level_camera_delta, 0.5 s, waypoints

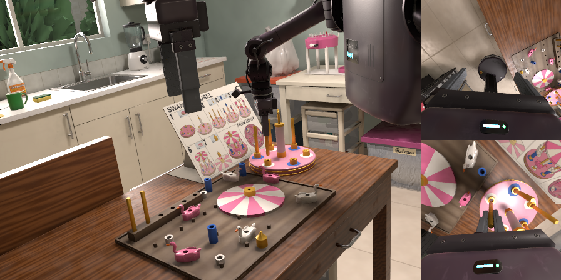R 135 433 1347, 1 100 1, -1 -1 100, 11. L -52 108 541, 0 100 0, -26 0 96, 110. Base. Camera 586, -4 31 95, 99 13 0

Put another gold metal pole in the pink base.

R500503500500500500489 L500500500 B500500500
